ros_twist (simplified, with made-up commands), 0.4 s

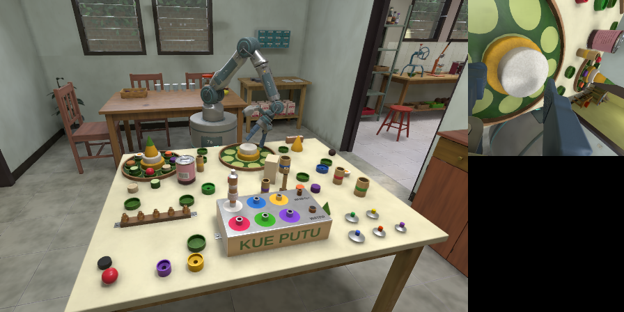R 344 248 124, 20 -64 -74, 20 -71 67, 90. Base. Camera 1707 194 694, -89 -2 -45, -3 100 1

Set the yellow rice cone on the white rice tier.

twist: {linear: {x: -0.063, y: 0.122, z: 0.027}, angular: {x: 0.36, y: -0.17, z: -0.33}}
gripper: {position: 0.090}
cmd_vel: {linear: {x: 0.000, y: 0.000}, angular: {z: 0.000}}
